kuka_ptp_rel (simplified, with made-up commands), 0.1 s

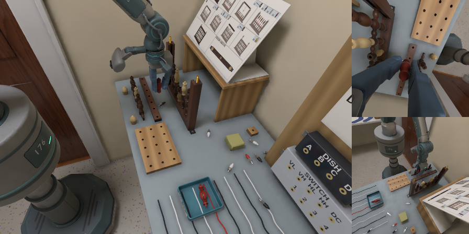R joints -22 42 97 -1 42 -84, 565 214 166, -1 -1 -100, -96 -28 2, 22. Torso joints 269. Camera 591 -421 690, 6 67 -74, 100 -6 4

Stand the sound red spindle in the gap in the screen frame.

PTP_REL {A1 -0.36, A2 2.19, A3 -4.90, A4 0.02, A5 2.71, A6 0.35}
GRIP(0.4)
